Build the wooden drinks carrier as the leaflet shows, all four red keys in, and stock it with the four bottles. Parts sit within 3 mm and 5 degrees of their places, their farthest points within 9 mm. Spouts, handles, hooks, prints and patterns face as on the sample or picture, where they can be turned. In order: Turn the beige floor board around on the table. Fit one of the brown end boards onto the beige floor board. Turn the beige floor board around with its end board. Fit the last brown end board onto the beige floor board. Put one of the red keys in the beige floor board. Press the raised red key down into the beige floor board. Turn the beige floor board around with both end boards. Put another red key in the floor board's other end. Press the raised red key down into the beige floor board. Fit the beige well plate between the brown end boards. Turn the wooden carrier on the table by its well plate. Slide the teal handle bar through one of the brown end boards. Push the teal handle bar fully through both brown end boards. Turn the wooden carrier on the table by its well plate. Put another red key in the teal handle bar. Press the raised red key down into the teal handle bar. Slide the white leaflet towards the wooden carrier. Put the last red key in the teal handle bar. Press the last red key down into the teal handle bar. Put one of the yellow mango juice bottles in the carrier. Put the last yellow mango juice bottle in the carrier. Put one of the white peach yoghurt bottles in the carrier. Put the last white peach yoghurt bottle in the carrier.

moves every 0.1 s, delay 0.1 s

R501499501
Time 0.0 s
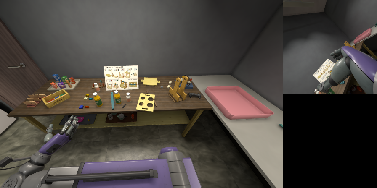C542 R402606311470498595593477529093t515490622i521603619m504605623r487605619l472601598e417618257

R501498501
R501493501e499494500
R501486500e499487499
R501478500e500479499
R501474500e499475499
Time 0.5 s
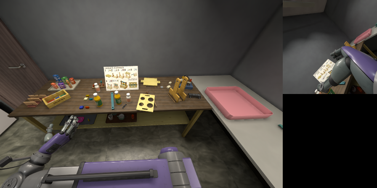C542 R402605311470497595593477529093t515490622i521603619m504605623r487605619l472601598e417616257

R501469501e499471500
R501471501e499472500
R501474501e499475500
R501475500e499476500
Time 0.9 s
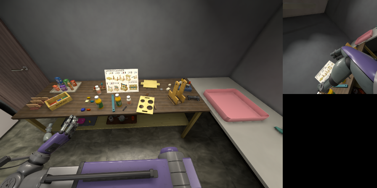C542 R400604316470498595593477528093t515490622i521603619m504605623r487605619l472601598e415616262

R501474500e499475500
R501475500e499476500
R501474501e499475500
R501475501e499476500
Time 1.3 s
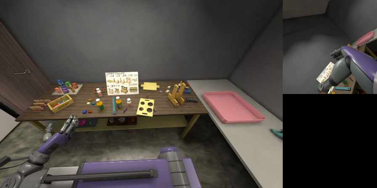C542 R401604315470498595593477529093t515490622i521603619m504605623r487605619l472601598e416616261

R501475501e499476500
R501476500e499476500
R501478500e499479500
R502485501e499485500
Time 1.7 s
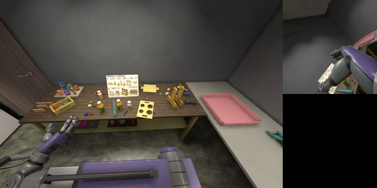C541 R401599313470498595593477529093t515490622i521603619m504605623r487605619l472602598e416611259

R501492501
hold
hold
hold
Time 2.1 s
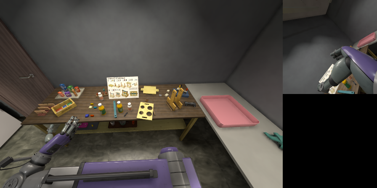C542 R400606315470498595593477529093t515490622i521603619m504605623r487605619l472602598e416617261

hold
hold
Ri499500500m500496501r500499500
Ri497500500m500479500r500485503l500495503
Ri496500500m501449487r500456498l502473507
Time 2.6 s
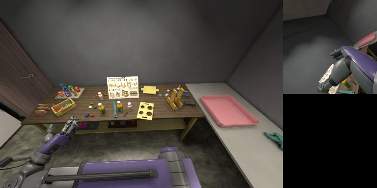C542 R400605315470498595593477529093t515490622i521603619m504603623r487604620l472601598e416617261

Ri496500500m502442471r503435474l506447497
Ri497500500m502457470r504444459l509441476
Rm501481479r503471466l507460470
Rm501494491r502491479l504484477
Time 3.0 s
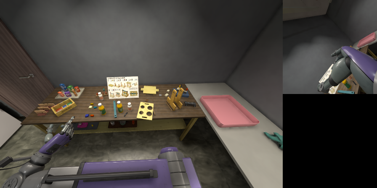C542 R400605315470498595593477529067t515490622i516603619m506541597r490536592l478542591e416617261

Rm500496493r500498493l502496491
Rr500499495
Rm500498496l501499498 B504503498
Rl502499498 B512508493
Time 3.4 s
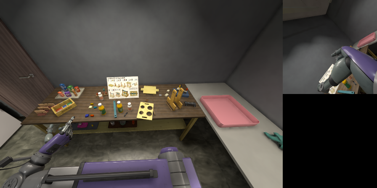C542 R400605315470498595593477529065t515490622i516603619m506536588r491532580l480534575e416617261

Rl502499497 B523515487
B532521482
Rl502500498 B540526479
Rl501500498 B547530474
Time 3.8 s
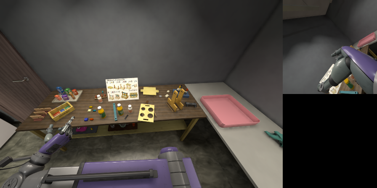C542 R399606316470498595593477528065t515490622i516603619m506536587r491532578l481532573e416618260

R501500502 B552533471
Rl501500499 B556535469
B558536469
R502499501 B557536469
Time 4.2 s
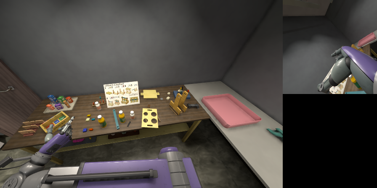C542 R399606317471498596593477528065t515490622i516603619m506536587r491532578l481532571e417617260

B554534470
B550532472
B545528475
B539525479
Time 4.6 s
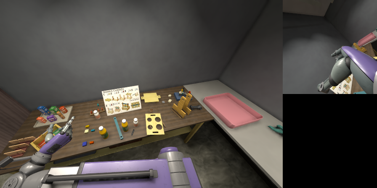C543 R400607317470498595593477529065t515490622i516603619m506536587r491532578l481532571e418618260

B529518484
B519513489
B509506494
hold
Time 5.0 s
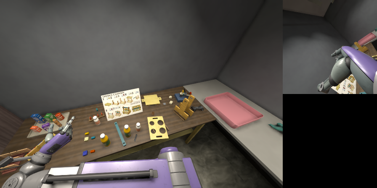C542 R398606313470498595593477529065t515490622i516603619m506536587r491532578l481532571e414617258

hold
hold
hold
hold
